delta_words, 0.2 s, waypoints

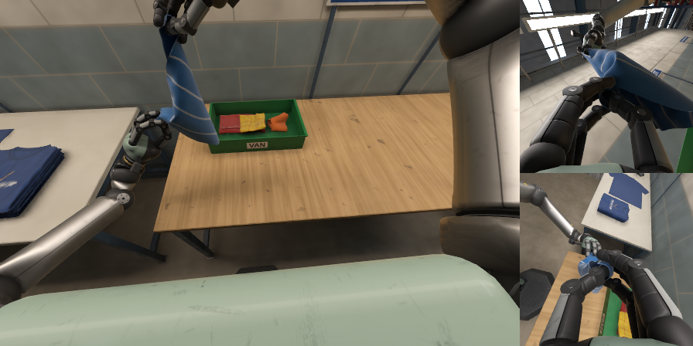R -161 108 405, -79 61 -3, -32 -36 88, 0, tips 0 -1 143, 23 -5 144, 0 12 150, -23 -5 144. L -265 299 381, 68 -67 31, 66 74 15, 0, tips 0 3 145, 23 3 144, 0 -12 149, -23 5 144. Base. Head -5 55. Camera 657, 0 82 57, 100 0 0

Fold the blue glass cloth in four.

R right 12 down 19 near 6 tipaway 2 ccw 2 tipleft 2t500508496i500500500m500484493r500500500 L left 13 down 1 near 1 tipnear 5 cw 3 tipleft 6t500489494i500500500m500514495r500500500 B500500500
